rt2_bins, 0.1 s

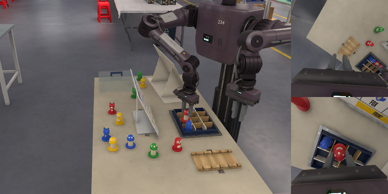R 273 -4 88, 0 0 -100, -1 -100 0, 35. L 437 383 312, 0 -1 -100, 5 -100 1, 20. Base. Camera 1274 845 840, -57 -68 -46, -78 63 3

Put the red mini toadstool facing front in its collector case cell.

0 128 128 121 127 129 128 193 128 128 128 128 128 128 208 128 128 128
